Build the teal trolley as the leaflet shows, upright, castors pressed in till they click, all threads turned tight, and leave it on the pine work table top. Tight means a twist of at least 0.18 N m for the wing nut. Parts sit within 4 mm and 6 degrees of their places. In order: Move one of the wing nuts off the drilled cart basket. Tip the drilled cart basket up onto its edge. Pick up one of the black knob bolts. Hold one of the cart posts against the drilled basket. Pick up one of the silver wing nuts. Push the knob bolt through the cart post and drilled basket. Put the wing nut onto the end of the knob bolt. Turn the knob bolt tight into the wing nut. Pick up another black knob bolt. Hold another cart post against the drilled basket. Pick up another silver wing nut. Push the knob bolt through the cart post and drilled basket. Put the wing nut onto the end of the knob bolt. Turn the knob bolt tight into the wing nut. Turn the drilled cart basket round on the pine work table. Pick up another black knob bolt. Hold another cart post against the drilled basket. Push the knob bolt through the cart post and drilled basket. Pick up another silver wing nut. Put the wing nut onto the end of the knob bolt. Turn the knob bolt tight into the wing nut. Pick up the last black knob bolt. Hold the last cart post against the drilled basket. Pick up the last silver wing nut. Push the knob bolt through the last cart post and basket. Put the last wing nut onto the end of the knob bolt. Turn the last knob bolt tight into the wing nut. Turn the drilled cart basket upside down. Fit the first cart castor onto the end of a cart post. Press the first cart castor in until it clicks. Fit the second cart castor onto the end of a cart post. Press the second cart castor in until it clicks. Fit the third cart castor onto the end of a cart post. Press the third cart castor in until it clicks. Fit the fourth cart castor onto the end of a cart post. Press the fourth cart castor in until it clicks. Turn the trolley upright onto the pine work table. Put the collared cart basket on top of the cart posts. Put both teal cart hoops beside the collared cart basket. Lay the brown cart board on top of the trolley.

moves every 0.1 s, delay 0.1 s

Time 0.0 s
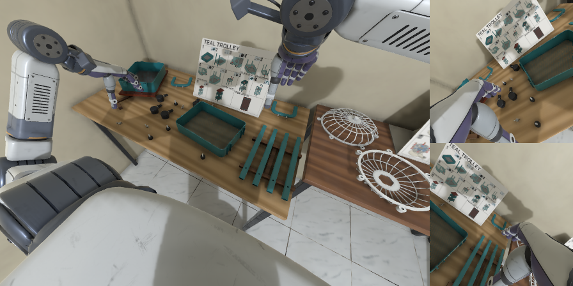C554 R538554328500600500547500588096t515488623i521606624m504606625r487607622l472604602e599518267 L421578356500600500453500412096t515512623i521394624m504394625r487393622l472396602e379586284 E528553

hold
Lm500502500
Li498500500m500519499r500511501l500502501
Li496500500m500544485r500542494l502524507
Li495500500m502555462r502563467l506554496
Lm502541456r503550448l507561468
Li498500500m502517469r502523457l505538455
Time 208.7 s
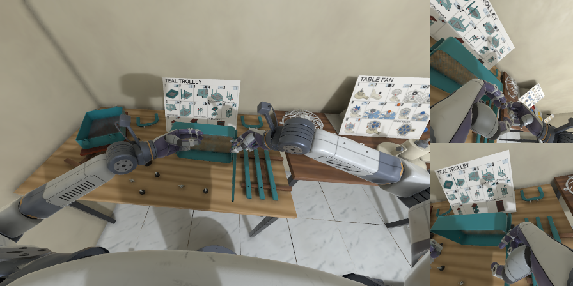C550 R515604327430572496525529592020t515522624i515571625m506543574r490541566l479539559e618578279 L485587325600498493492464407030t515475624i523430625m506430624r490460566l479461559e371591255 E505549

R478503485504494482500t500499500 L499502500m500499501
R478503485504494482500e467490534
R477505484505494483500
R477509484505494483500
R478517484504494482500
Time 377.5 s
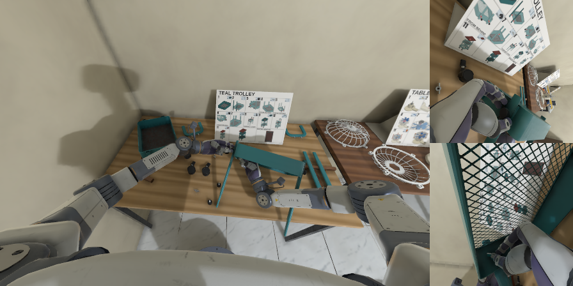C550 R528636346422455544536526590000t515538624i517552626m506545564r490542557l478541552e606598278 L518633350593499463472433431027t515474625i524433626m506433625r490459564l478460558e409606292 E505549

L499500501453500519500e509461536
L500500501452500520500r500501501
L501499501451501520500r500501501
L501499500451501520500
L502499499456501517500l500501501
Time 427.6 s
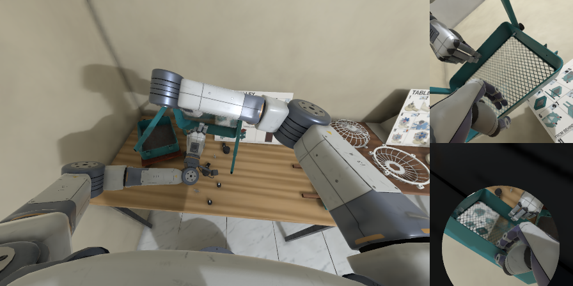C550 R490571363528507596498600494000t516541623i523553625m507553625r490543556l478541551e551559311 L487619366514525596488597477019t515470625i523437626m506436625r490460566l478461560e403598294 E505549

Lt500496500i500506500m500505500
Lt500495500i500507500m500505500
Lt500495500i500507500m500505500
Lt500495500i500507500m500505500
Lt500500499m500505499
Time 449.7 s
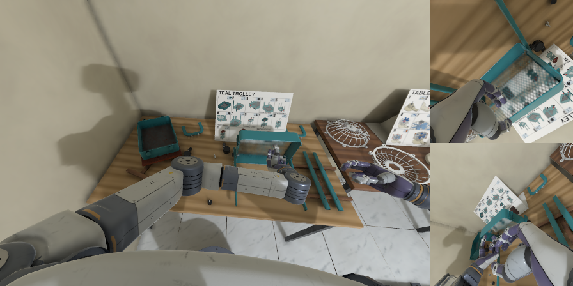C550 R612605305400500508508535593030t515524624i524569625m506569625r491540566l478539560e619605205 L563622341516489598500401489030t516476624i523430626m507430625r490460566l479461559e478598298 E505549

hold
L500500500
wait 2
Lt499504501i500495501m499504498
Lt499515502i498483502m498517486
Lt500527501i495474501m499523469
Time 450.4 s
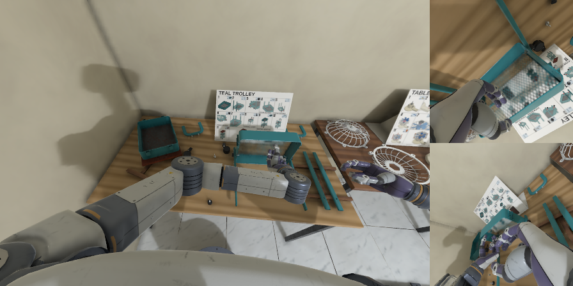C550 R612605305400500508508535593030t515524624i524569625m506569625r491540566l478539560e619605205 L563622341516489598499401489031t515476625i523429626m506431625r490460566l479461559e479598298 E505549

Lt501529498i494473498m500520459
Lt500522497i494481496m501507469
Lm501500483
Lm501501492
Lm500501495
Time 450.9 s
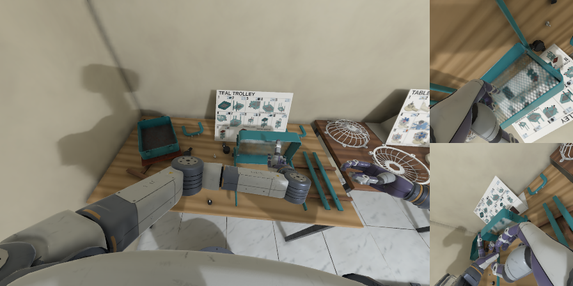C550 R612605305400500508508535593030t515524624i524569625m506569625r491540566l478539560e619605205 L563622341516489598499401489070t515510623i516396624m506455579r490460566l479461559e479598298 E505549

hold
Lm500500499
hold
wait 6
R494500501499500499500t500498500i500502500m500502500 L499501500500500497500t500496501i499502500
R485499503497500498500 L498503500501501494500t500482502i499511502
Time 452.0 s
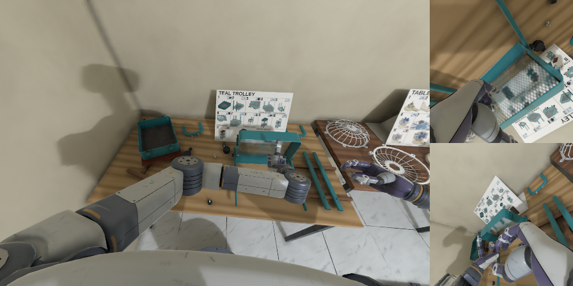C550 R612605305400500508508535593030t515524624i524569625m506569625r491540566l478539560e619605205 L563622341516489598499401489072t515512623i515395624m506456574r490460566l479461559e479598298 E505549

R473498505494501497500 L495505500501501490500i500516501
R463497507493502496500e503491490 L494506499501501487500t500487501i500515501
R455498509493502495500 L493506500502501484500t500490500i500512500
R450498510493502494500 L493507500502501483500t500489500i500512500e479517495
R448497510495502495500 L492508499501502483500t500489500i500512500e477522491
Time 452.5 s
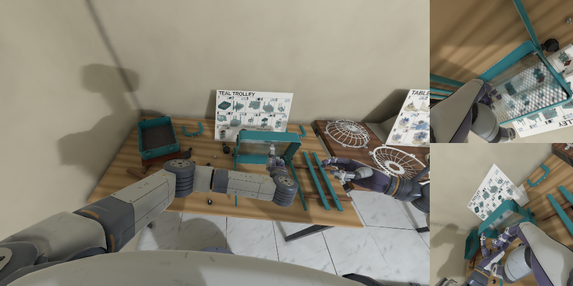C550 R593604309401509510513544589034t515522624i524571625m506571625r491540566l478539560e620602201 L560625341515483597476404486040t515491625i515415625m506456574r490460566l479461559e472603298 E505549

R448497510498502496500 L491507499501503483500t500490500i500510500e476519492
R448498510500502497500 L491507499501503482500t501494499i501508499m500500499r500500499
R448498510502502498500 L491507500500504482500t500500499i500503500m500501500r500499500
R448498511504501499500 L490507499499505483500t501495499i501508499
R448498511505500501500 L490506498499505483500t501484497i502517496m500500497r500500497l500499498
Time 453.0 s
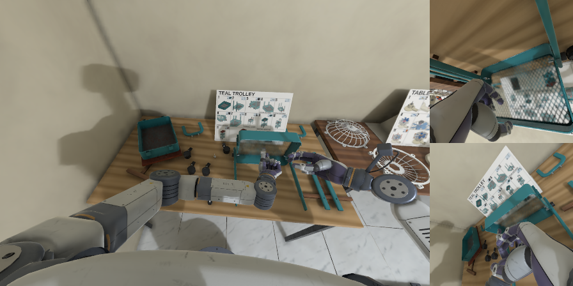C550 R564603314402515513518545588034t515522624i524571625m506571625r491540566l478539560e624598205 L555628340513478597445417489023t515481624i515428625m506457574r490460566l479461559e459612295 E505549

R448499511505499504500 L489506498498506483500t500497500i500503500m500499500r500501500l500499500
R450500511506498506500 L488506498497507484500t500504501i499492501l500500501
R453500511506497506500 L487505498497507484500m500500502r500500502
R458500510505497506500 L487505497496507484500t500505501
R470501507503497505500 L486505496495508485500
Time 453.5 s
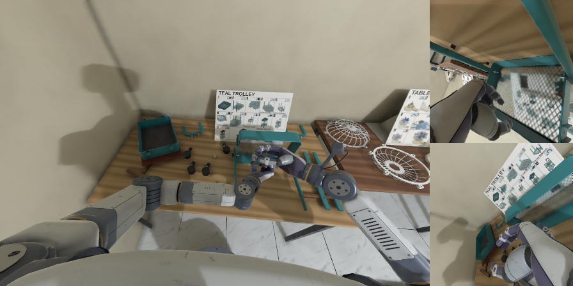C550 R537602319401505510511536592034t515522624i524571625m506571625r491540566l478539560e619608218 L549631339517478596421438500021t515478624i515428625m506456574r490460566l478461560e444616291 E505549

R482501504502498504500 L485504496495509486500
R492500502 L484503495494509486500e469500493
L483503495493510487500e468500492
L482503495492510488500e469501489
L481503495491510489500e470501486
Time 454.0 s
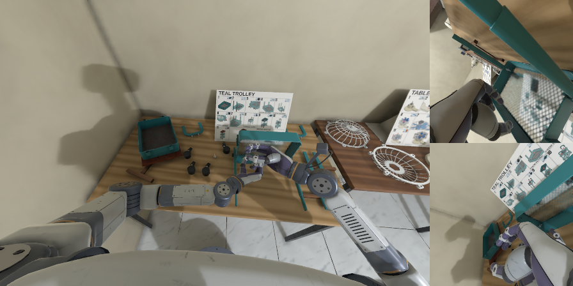C550 R530602321400500508507535594034t515522624i524571625m506571625r491540566l478539560e613615223 L541634336529484594410462521023t515480625i515427625m506456574r490460566l478461560e427618287 E505549

L481503494491511489500e471501484
L481503494490511490500e473502482
L481503494488510492500e475503480
L481502494488510494500
L481503494487510495500
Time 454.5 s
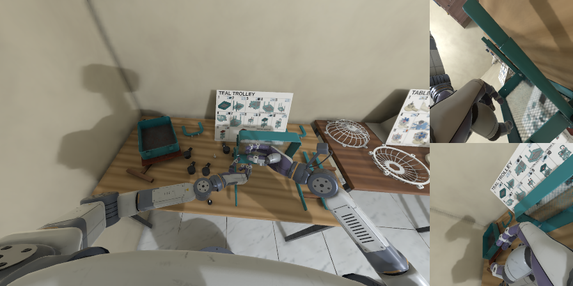C550 R530602321400500508508535594034t515522624i524571625m506571625r491540566l478539560e613615223 L531636333545496589411485544023t515480625i515427625m506456574r490460566l478461560e412618278 E505549

L481503495487510496500
L482503495486509497500
L482504495485509499500
L483503496485509500500e482485506
L483503496484508502500e483482509
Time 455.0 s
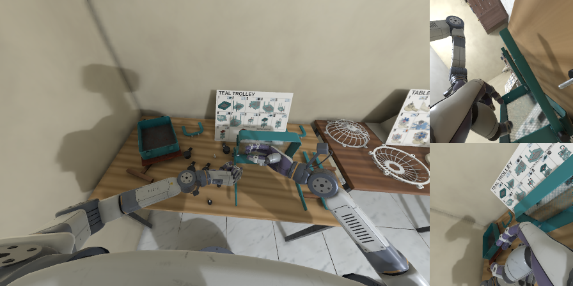C550 R530602321400500508508535594034t515522624i524571625m506571625r491540566l478539560e613615223 L521638329560516578420503561023t515480625i515427625m506456574r490460566l478461560e402617271 E505549

L484504496484507503500e485480514
L486504497484507504500e487478517
L487504497484507505500
L488504498484506507500
L490504498484505508500
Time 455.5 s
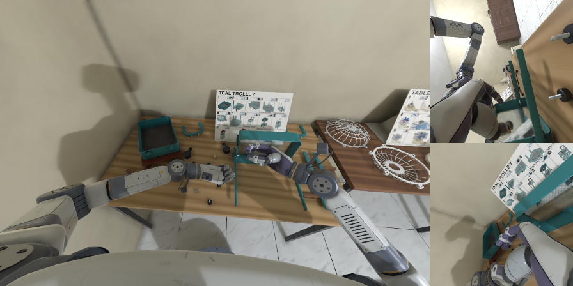C550 R530602321400500508508535594034t515522624i524571625m506571625r491540566l478539560e613615223 L513642326567545559429519568023t515480625i515427625m506456574r490460566l478461560e393603281 E505549

L491504499485505508500
L493504498485504509500
L493504498485504510500
L494503499486503511500
L495503499487503512500
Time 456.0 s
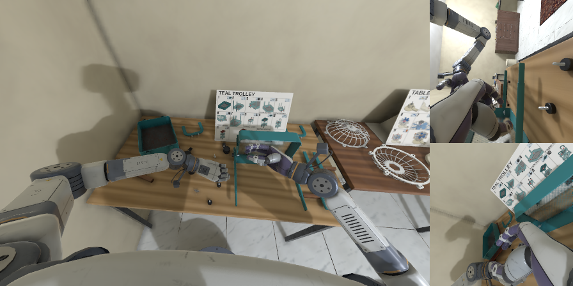C550 R530602321400500508508535594034t515522624i524571625m506571625r491540566l478539560e613615223 L509645324562568540430525567023t515480625i515427625m506456574r490460566l478461560e393594289 E505549

L496503499487502513500
L497503499487502513500
L497503499488501514500
L498503499488501515500
L499503499489500515500
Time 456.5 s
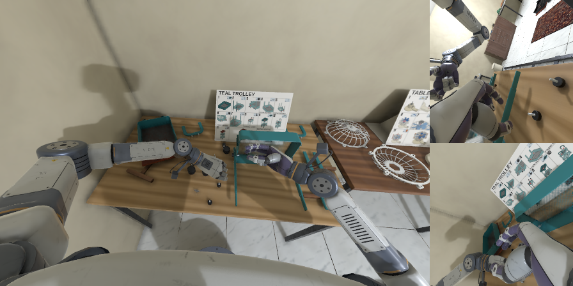C550 R530602321400500508508535594034t515522624i524571625m506571625r491540566l478539560e613615223 L506647323541590517426522563023t515480625i515427625m506456574r490460566l478461560e400581302 E505549

L499504499490499515500
L499503499491499516500
L499503499491499516500
L500505499492498515500
L500508499494498512500
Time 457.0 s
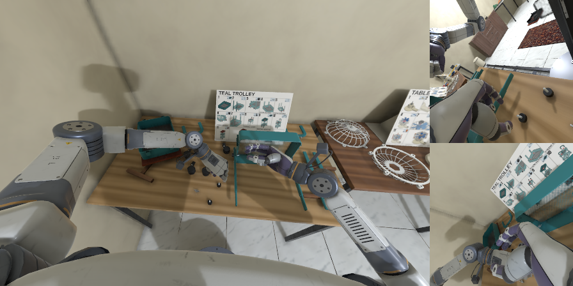C550 R530602321400500508508535594034t515522624i524571625m506571625r491540566l478539560e613615223 L504650322516599502420511559023t515480625i515427625m506456574r490460566l478461560e409574310 E505549

L500511500496499509500
L500514500497499505500
L501512500499500502500
L500509499
L500505500
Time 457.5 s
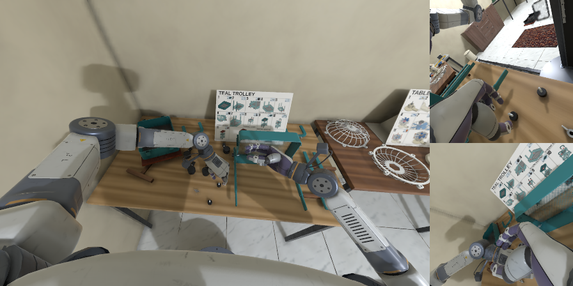C550 R530602321400500508508535594034t515522624i524571625m506571625r491540566l478539560e613615223 L504656322504600497418505557023t515480625i515427625m506456574r490460566l478461560e416574313 E505549

hold
L500500500
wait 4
R500501501
hold
hold
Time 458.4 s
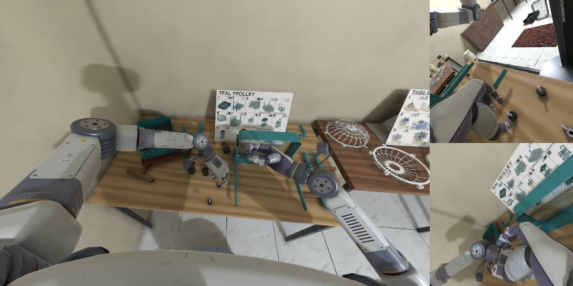C550 R530603321400500508508535594034t515522624i524571625m506571625r491540566l478539560e613615223 L504656322504600497418505557023t515480625i515427625m506456574r490460566l478461560e416574313 E505549

hold
L500503500
L500506500
L500511500
L500514500
L500516500
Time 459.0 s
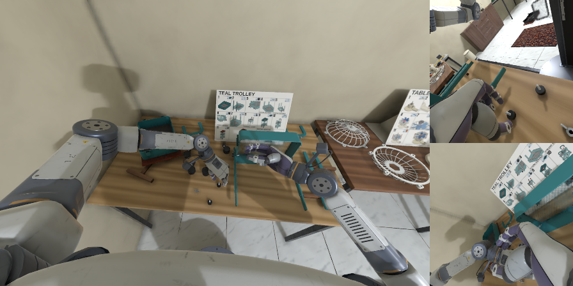C550 R530603321400500508508535594034t515522624i524571625m506571625r491540566l478539560e613615223 L504660322504600497418505557023t515480625i515427625m506456574r490460566l478461560e417577312 E505549

L500516500
L500512500
L500507501
L500504500
hold
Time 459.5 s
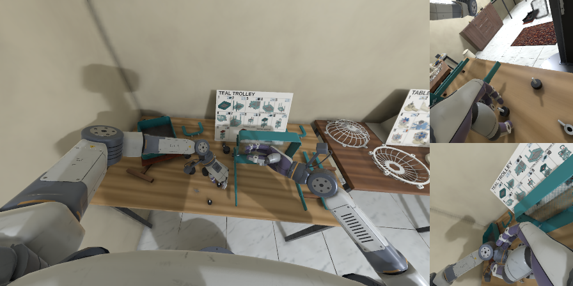C550 R530603321400500508508535594034t515522624i524571625m506571625r491540566l478539560e613615223 L504666322504600497418505557023t516480625i515427625m506456574r490460566l478461560e419580312 E505549

Lt499499500
L500502500
Lt499494500i499503501
hold
Li500505500
Lt500493499i501507499
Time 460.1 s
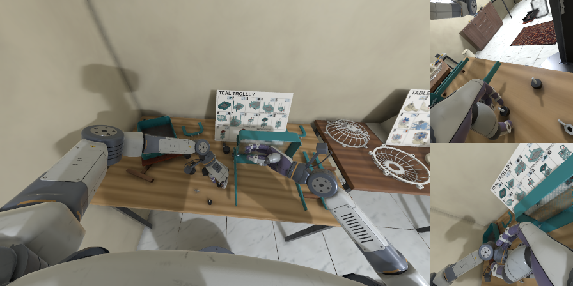C550 R530603321400500508508535594034t515522624i524571625m506571625r491540566l478539560e613615223 L504666322504600497418505557020t515478625i515429626m506457574r490460566l478461560e419580312 E505549

Li501507500
Lt500494500i500505500
Lt500496500i500505500
Lt500496500i500506500
Lt500494500i501505500
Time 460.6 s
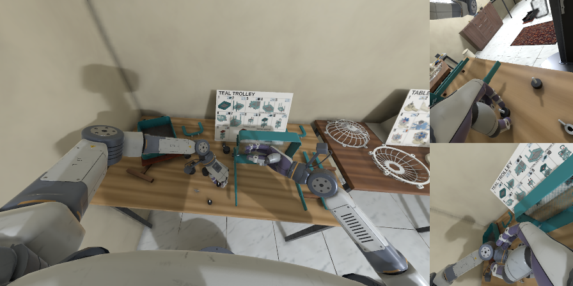C550 R530603321400500508508535594034t515522624i524571625m506571625r491540566l478539560e613615223 L504666322504600497418505557011t515473625i515437626m506457574r490460566l478461560e419580312 E505549

Lt500498500i500502500
Lt500494498i501505498r500500499l500500499
Lt500489497i501509497m500500497r500500497l501500497
Lt501488497
Li501509497m500500497r500500497l501499497
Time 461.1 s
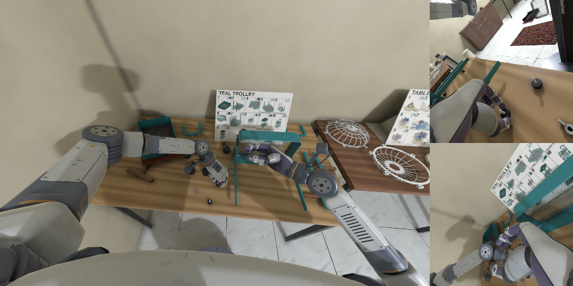C550 R530603321400500508508535594034t515522624i524571625m506571625r491540566l478539560e613615223 L504666322504600497418505557009t515472625i516441625m506456573r490460565l479461559e419580312 E505549

Lm500500497r500500497l501499497
Lm500500497r500500497
Lm500500497r500500497l500500498
hold
R499500500502500500500 L500498499m500500497r500500497l500500498
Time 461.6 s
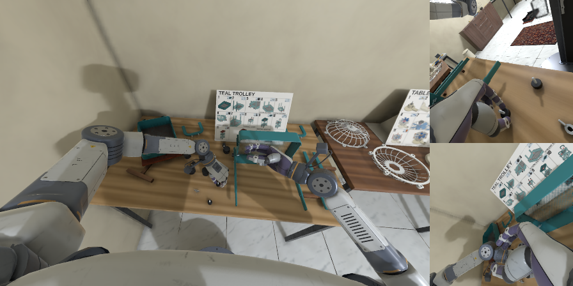C550 R530603321400500508508535594034t515522624i524571625m506571625r491540566l478539560e613615223 L504666322504600497418505557008t515472625i516441625m507456568r491460560l479460554e419580312 E505549

R497500500504500500500 L500493499
R493500500507500499500 L500485500
R489500501509500499500 L499479500500501499500m500500497r499499499l500499499
R486500501510500499500 L499478500502504497500
R484500501510500499500 L499480500503507495500
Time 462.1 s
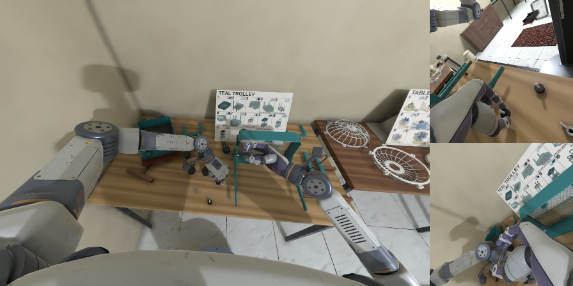C550 R526602321400500508508521597034t515522624i524571625m506571625r491540566l478539560e609619223 L504658322506600498420506559008t515471625i516441625m507456564r490459557l479459552e416576312 E505549

R485500501507500500500 L499484500504510493500m500499499r500499499l500499499
R486500501504500500500 L499488500506512491500
R490500501 L498490499506512490500
R494500501 L498489499507512490500r500498499
R497500500 L498489500507512490500
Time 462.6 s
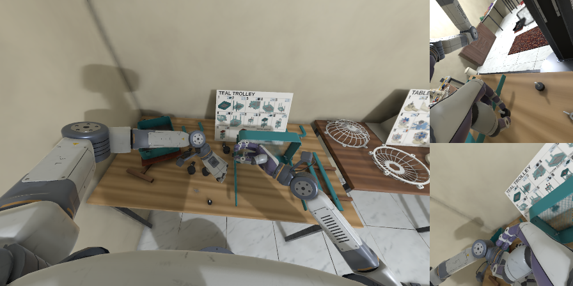C550 R520602322400500508508514599034t515522624i524571625m506571625r491540566l478539560e605622224 L504651322521598505433510574008t515471625i516441625m507455563r490459556l478458551e412575311 E505549

L498490500508513490500
L498490500508512490500
L498490500508511490500
L498490500508511490500
L498490500509512490500
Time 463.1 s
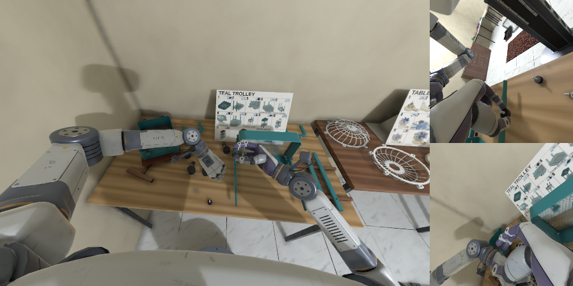C550 R519602322400500508508514599034t515522624i524571625m506571625r491540566l478539560e604623224 L503645322541590513454508588009t515471625i516441625m507455563r490457556l478458551e406577308 E505549

L499490499510512490500
L498489500510511489500
L498490500510511489500
L498490500511511489500
L498490500511510490500
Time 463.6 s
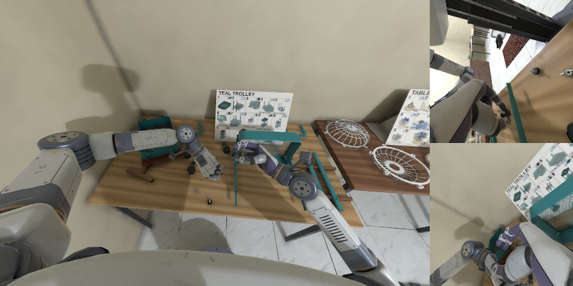C550 R519602322400500508508514599034t515522624i524571625m506571625r491540566l478539560e604623224 L503639322561577518475498597009t515471625i516441625m507455563r490457556l478458551e401578304 E505549

L498489500511510490500
L499489500511509490500
L499490500512509490500
L499490501512509490500
L499490501512509490500
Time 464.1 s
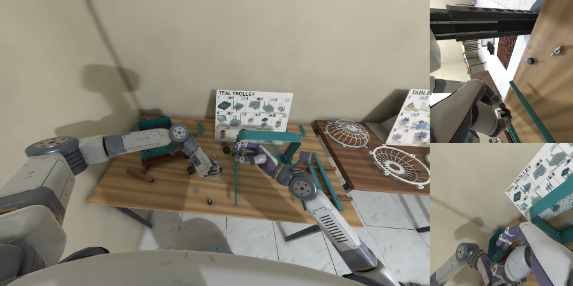C550 R519602322400500508508514599034t515522624i524571625m506571625r491540566l478539560e604623224 L503632322579557520492477597008t515471625i516441625m507455563r490457556l478458551e395580300 E505549

L499490500513509491500
L498490500513508491500
L499490501513508491500
L499490501513508492500
L499490501513507492500
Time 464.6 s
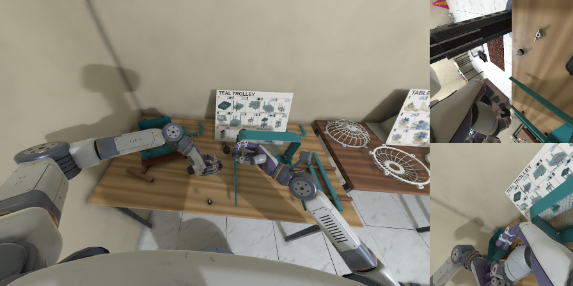C550 R519602322400500508508514599034t515522624i524571625m506571625r491540566l478539560e604623225 L503626323590540519500457590008t515471625i516441625m507455563r490457556l478458551e392581297 E505549

L499490500514507492500
L499490500514507492500
L499490501514507493500e494497496
L500489501515507493500
L500488501515507493500
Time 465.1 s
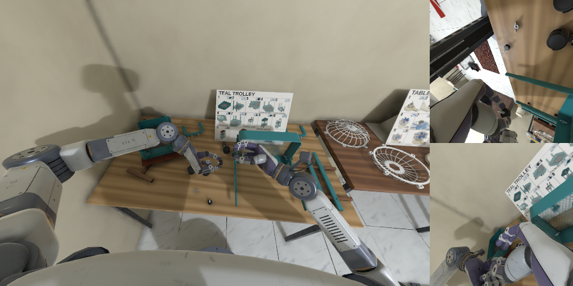C550 R519602322400500508508514599034t515522624i524571625m506571625r491540566l478539560e604623224 L503619323597520514504432573008t515471625i516441625m507455563r490457556l478458551e388580293 E505549

L500488501516506494500
L499488501516506494500
L499488501516506494500
L500489501516506495500
L500488502517506496500
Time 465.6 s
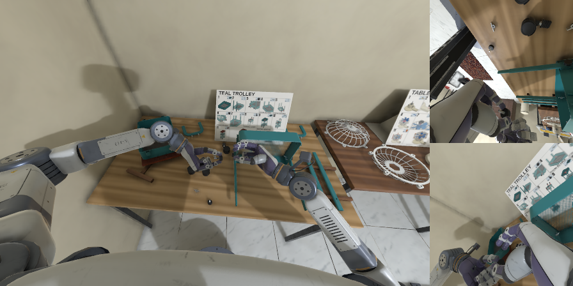C550 R519602322400500508508514599034t515522624i524571625m506571625r491540566l478539560e604623225 L503612323600506506503413549008t515471625i516441625m507455563r490457556l478458551e385580291 E505549

L500488501516506496500
L500487501516506497500
L499487501516505497500
L499488502516505498500
L500490501514505499500
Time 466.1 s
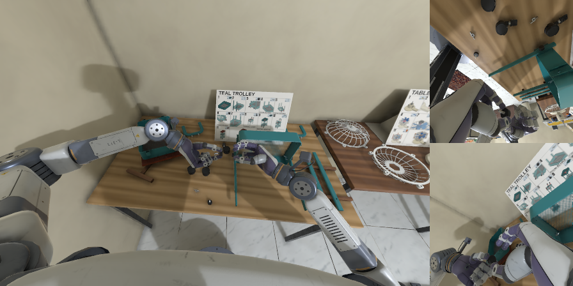C550 R519602322400500508508514599034t515522624i524571625m506571625r491540566l478539560e604623224 L502605323600500497501403523008t515471625i516441625m507455563r490457556l478458551e384579289 E505549

L500492501511503499500
L500494501507502499500
L500497500
hold
hold
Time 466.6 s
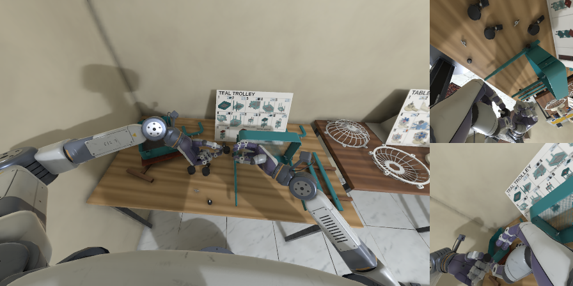C550 R519602322400500508508514599034t515522624i524571625m506571625r491540566l478539560e604623225 L502602323600500492501400508008t515471625i516441625m507455563r490457556l478458551e383577289 E505549

R497500501
R493499501
R488498501500500499500 Lt502489497
R484497501500499498500
R483498501500499498500
R484499502
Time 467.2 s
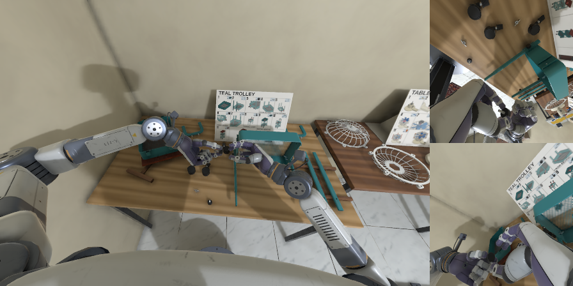C550 R513602322400502507507514599034t515522624i524571625m506571625r491540566l478539560e598626228 L502602323600500492501400509008t516471625i516441625m507455563r490457556l478458551e383577289 E505549

R486499501
R488500500
R492500500
R495500501
hold
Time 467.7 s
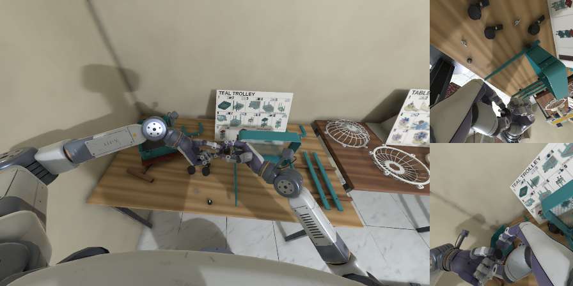C550 R507601323400502507507514599034t515522624i524571625m506571625r491540566l478539560e592629229 L502602323600500492501400509008t516471625i516440625m507455563r490457556l478458551e383577289 E505549

hold
hold
Rt500505500i500496500m500496500
hold
Rt500505500i500496500m500496500
Rt500504500i500496500m500496500
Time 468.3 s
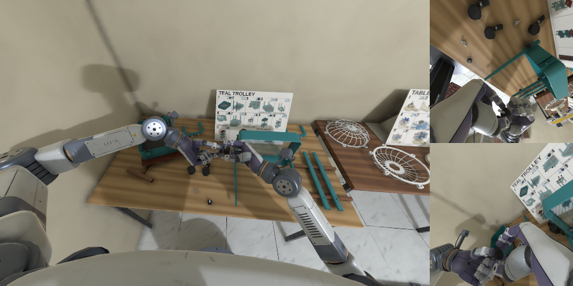C550 R507601323400503507507514599028t515526624i524568625m506568625r491540566l478539560e592629229 L502602323600500492501400509008t516471625i516440625m507455563r490457556l478458551e383577289 E505549

Rt500504500i500496500m500496500
Rt500504500i500496500m500496500
Rt500504500i500496500m500496500
Rt500499500i500496500m500496500
Ri500495500m501500500
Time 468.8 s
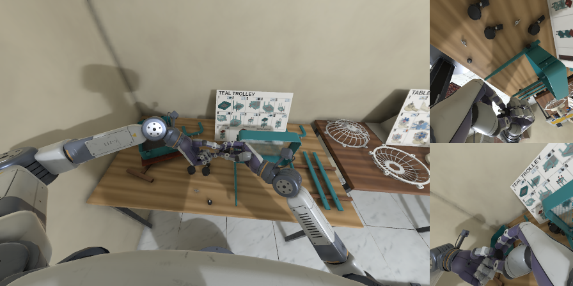C550 R507601323400503507507514599017t515531625i524563625m506563625r491540566l478539560e592629229 L502602323600500492501400509008t516471625i516440625m507455563r490457556l478458551e383577289 E505549

Rt500503500i500499500m500499500
Rt501509498i500499499m500498499r500500499l500500499
Rt501511497i499499499m500496498r500500497l501500497
Ri499497499
Ri499495499m500495498r500500497l501501497 Lt500489497
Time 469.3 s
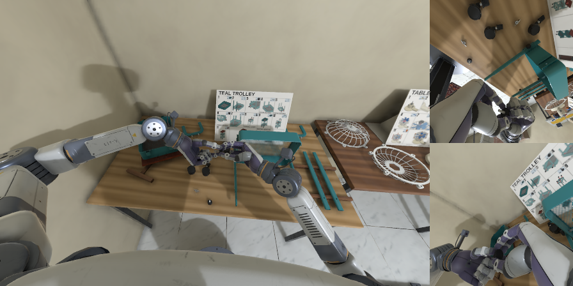C550 R507601323400503507507514599015t515532624i524562625m506562625r491540565l479539558e592629229 L502602323600500492501400509008t516471625i516440625m507455563r490457556l478458551e383577289 E505549

R500500500t500508498r499500497l501501497
hold
Rt500509498r500500497l500500498
Rt501510498l500500498 Lt500495499i501505499
Rr500501497l500500498 Lt501500500i500501500
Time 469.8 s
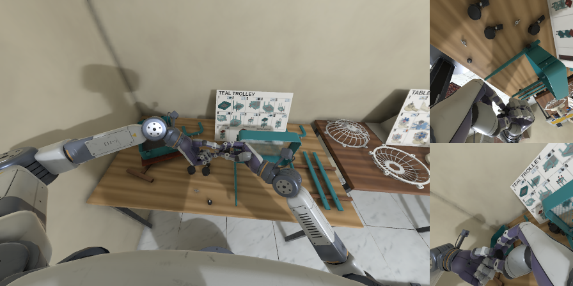C550 R507601323400503507507514599015t515532624i524561625m507562625r490540560l479540554e592629229 L502602323600500492501400509008t516471624i516440626m507455563r490457556l478458551e383577289 E505549

Rl500501498 Lt500502500i500498500
Lt500504500i499496500
Rt501511497r500501499 Lt500509499i500489499m500500502r500501502l500501501
Rm499495498r500501499l500501499 Lt500507500m500500504r500503503l500501503
Ri499495498 Lt500503500m500501504r500502506l500501503
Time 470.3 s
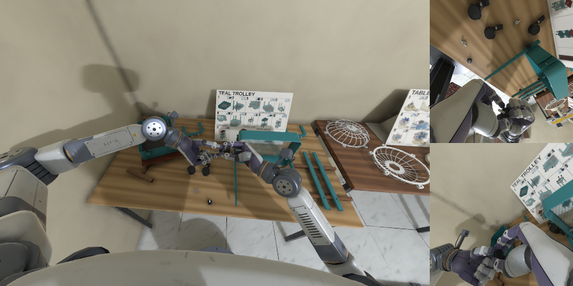C550 R507601323400503507507514599014t515532625i524561626m507562625r490541557l479541552e592629229 L502602323600500492501400509016t516475624i515435626m507455563r490457556l478459551e383577289 E505549

Lt499499500m500502508r500501504l501502506
Rr499501499 L499500500m499501507l500500503
L497500500r500500502l500500503
L492500501m500499502r500500502l500500502
Rt501508498i500496499m500496499 L485500502m500500501r500500502
